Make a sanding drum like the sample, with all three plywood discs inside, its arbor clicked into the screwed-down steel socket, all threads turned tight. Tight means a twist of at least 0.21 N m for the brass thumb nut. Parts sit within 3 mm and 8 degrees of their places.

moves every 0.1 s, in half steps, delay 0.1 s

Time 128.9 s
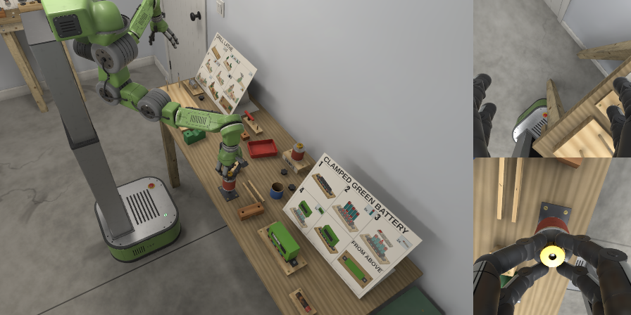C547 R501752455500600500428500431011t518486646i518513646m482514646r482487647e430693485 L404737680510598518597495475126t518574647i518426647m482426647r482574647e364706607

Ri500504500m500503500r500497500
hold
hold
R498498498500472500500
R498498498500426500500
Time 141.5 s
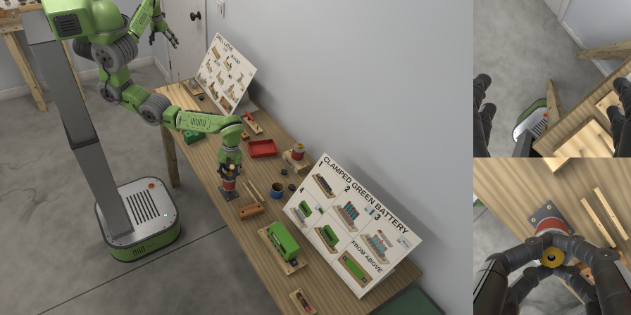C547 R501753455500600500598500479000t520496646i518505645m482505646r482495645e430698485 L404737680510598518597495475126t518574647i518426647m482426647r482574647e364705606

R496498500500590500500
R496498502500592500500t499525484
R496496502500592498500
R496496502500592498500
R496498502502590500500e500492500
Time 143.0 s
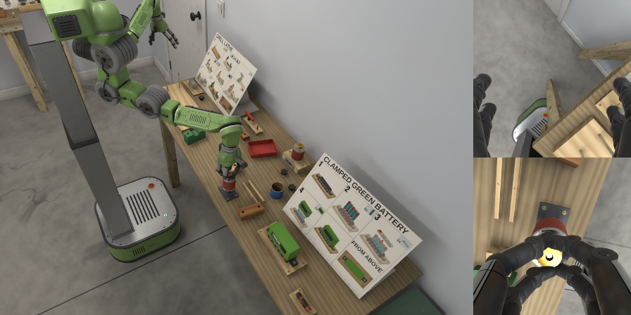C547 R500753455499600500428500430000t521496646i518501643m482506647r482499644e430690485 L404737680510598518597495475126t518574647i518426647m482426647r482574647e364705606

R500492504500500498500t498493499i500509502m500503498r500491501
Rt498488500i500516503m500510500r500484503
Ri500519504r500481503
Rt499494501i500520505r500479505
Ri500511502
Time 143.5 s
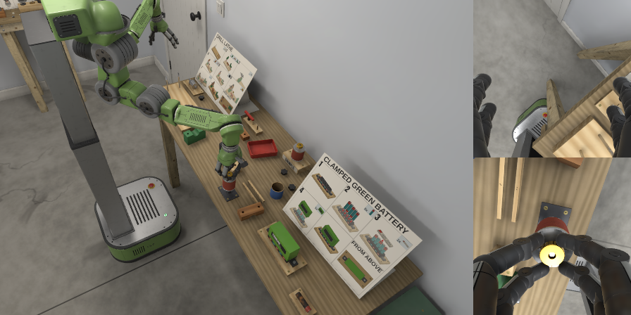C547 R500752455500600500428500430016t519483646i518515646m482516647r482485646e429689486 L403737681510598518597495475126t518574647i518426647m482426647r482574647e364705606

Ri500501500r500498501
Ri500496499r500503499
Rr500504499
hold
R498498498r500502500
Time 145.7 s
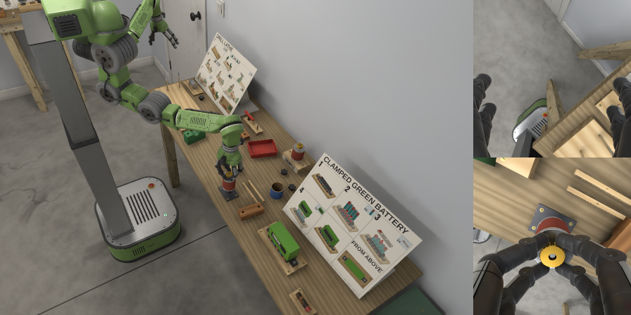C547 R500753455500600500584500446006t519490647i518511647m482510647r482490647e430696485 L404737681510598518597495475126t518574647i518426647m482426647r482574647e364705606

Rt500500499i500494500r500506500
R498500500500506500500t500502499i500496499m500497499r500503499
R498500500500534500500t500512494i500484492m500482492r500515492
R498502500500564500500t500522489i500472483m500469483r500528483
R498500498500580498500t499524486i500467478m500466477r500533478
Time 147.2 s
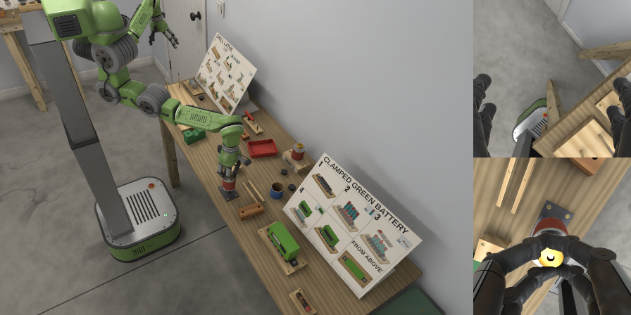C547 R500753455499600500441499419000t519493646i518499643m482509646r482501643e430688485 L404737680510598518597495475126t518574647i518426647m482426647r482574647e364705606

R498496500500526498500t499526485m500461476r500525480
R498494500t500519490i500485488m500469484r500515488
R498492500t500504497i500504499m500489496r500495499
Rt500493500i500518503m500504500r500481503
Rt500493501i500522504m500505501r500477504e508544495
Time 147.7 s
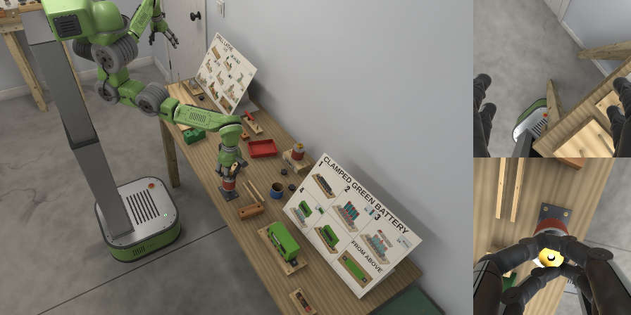C547 R500753455501600499430500428000t519490646i518497643m482512645r482503642e429688486 L404737680510598518597495475126t518574647i518426647m482426647r482574647e364705606

Rt499492501i500526504r500473505
Rt499491502i500531505m500505502r500469506
Rt499489502i500536505m500506503r500464506
Rt500488504i500540506m500507504r500460507
R498486500502502502500t500487504i500545506m500508505r500454507e508502497 Le500498500
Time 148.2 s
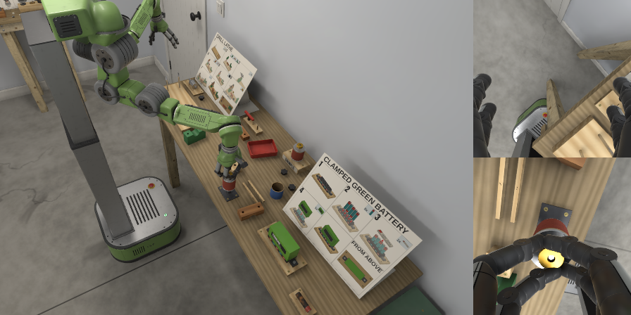C547 R500754455501600499430500428000t518487644i518498641m482514643r482503640e429688486 L404737680510598518597495475126t518574647i518426647m482426647r482574647e364705606

R500486500500474502500t500480504i500555504m500516505r500444505
R500486500500444502500t500471504i500563502m500525505r500435503
R502488504500426500500t500473503i500550500m500528504r500439502
R496504502500420504500t500496499i500500499m500508499r500496499
R498502498500418502500t500507499i500481502m500497499r500520502
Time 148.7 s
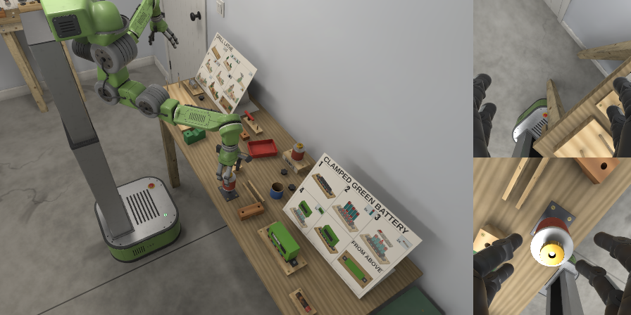C547 R501752455501600500466500406080t518459648i518555644m482538649r482443644e429689485 L403737681510598518597495475126t518574647i518426647m482426647r482574647e364705606

R498502498500422502500t500509499i500479502m500493498r500524502
R496500498500450500500i500487501m500495499r500515501
R496500500500480500500t500503500
Rr500504500
Ri500498500m500499500
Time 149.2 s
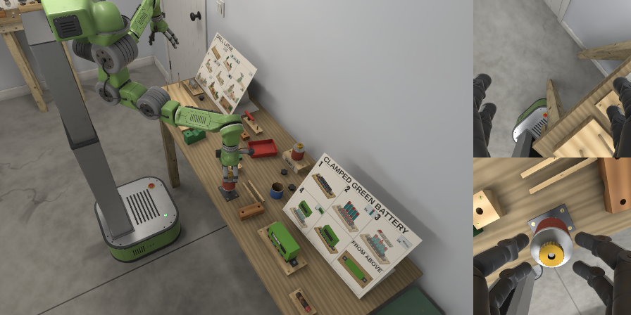C547 R501752455500600500510500401048t518468647i518532647m482532647r482468647e430691485 L403737680510598518597495475126t518574647i518426647m482426647r482574647e364705606

hold
hold
R498484498
R498466498e500502500 Le500498500
R498440498498500496500e496504502 Le500496500
R498424500497500490500
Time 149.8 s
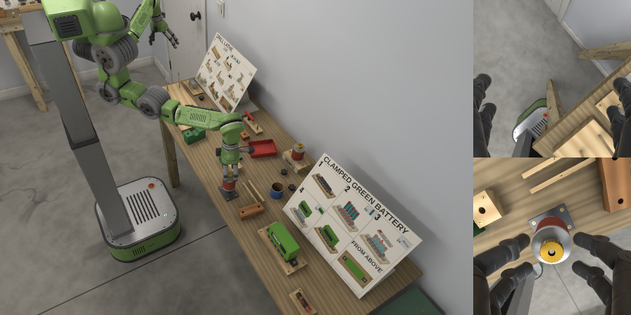C547 R501749455500600500510500400046t518469647i518531647m482531647r482469647e430691485 L404737681510598518597495475126t518574647i518426647m482426647r482574647e364705606

R500418500494500482500
R502428498490500475500
R504438496487500471500
R504446498489500471500
R504454498492500475500
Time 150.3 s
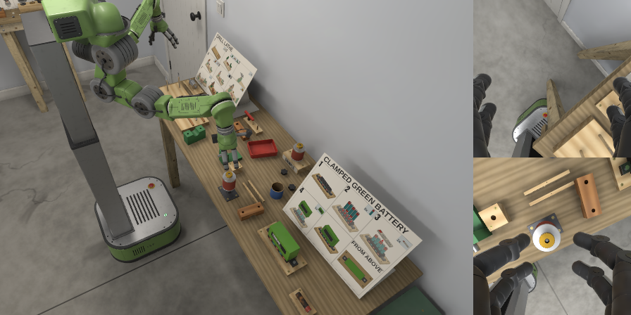C547 R502731454517598492509491401046t518469647i518531647m482531647r482469647e423692488 L403737681510598518597495475126t518574647i518426647m482426647r482574647e364704606

R502464498492500479500
R500478498
R500492498498500496500
R500498498
hold
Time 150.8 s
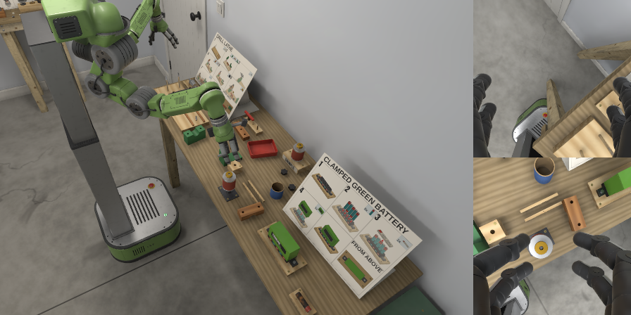C547 R503723454532594487507484402046t518469647i518531647m482531647r482469647e418695490 L403737681510598518597495475126t518574647i518426647m482426647r482574647e364704606

hold
hold
hold
hold
hold
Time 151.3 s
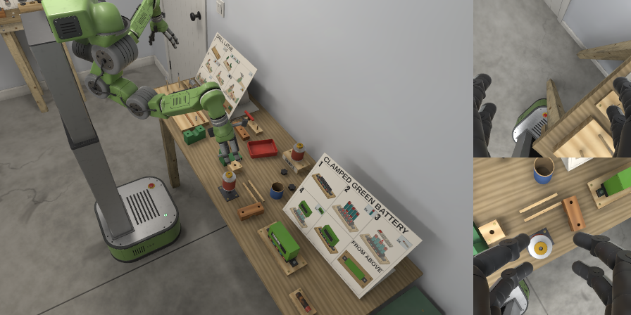C547 R503724454531594487507484402046t518469647i518531647m482531647r482469647e419695490 L403737681510598518597495475126t518574647i518426647m482426647r482574647e364704606

hold
hold
hold
hold
hold
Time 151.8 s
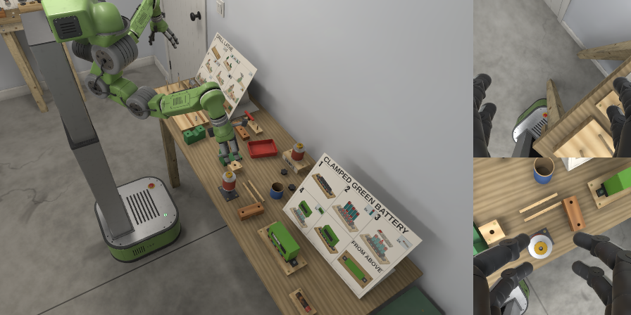C547 R503724454531594487507484402046t518469647i518531647m482531647r482469647e419695490 L403737681510598518597495475126t518574647i518426647m482426647r482574647e364704606

done
